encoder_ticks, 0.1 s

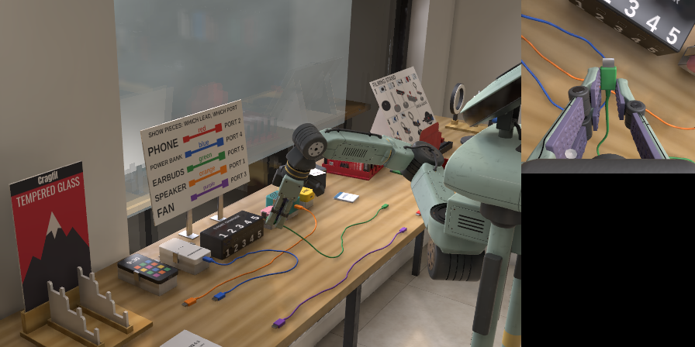R joints 58 104 -65 117 96 -94 33, 698 34 113, 36 3 -93, 47 -87 15, 16. Torso joints 569. Base. Camera -202 1342 830, 55 -76 -35, -80 -59 1
2703,3233,1303,3380,3141,984,2424,16,569,0,0,2048

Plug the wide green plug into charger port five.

2695,3235,1283,3319,3167,961,2470,0,568,0,0,2048
